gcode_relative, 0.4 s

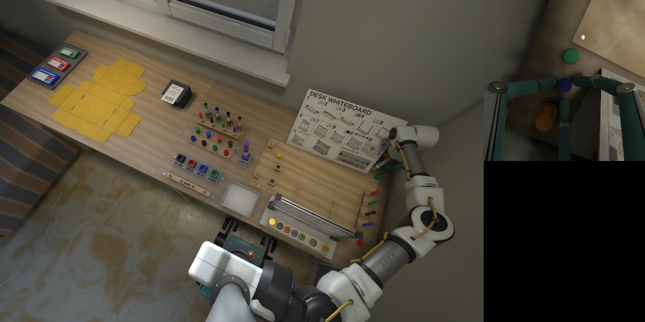R 736 -444 22, -1 -6 -100, 9 99 -6, 31, tips 0 -22 199, 19 11 199, -19 11 199. Base. Camera 131 15 1014, 32 16 -93, 42 -91 -1

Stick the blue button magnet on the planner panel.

G91 G1 X-0.5 Y-1.2 Z-9.4 A0.0 B0.0 C0.0 S31.7
